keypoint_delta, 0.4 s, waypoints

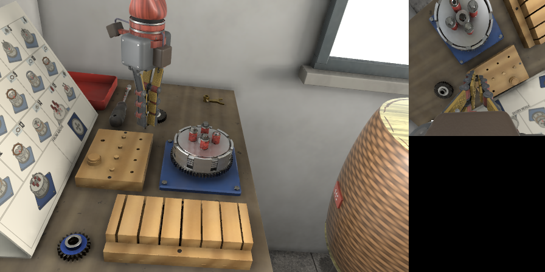R -87 350 589, -1 100 0, -49 0 -87, 6. Base. Camera 1256, 6 55 84, 99 -12 0

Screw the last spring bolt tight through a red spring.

R580446474500500494506500504 B500500500
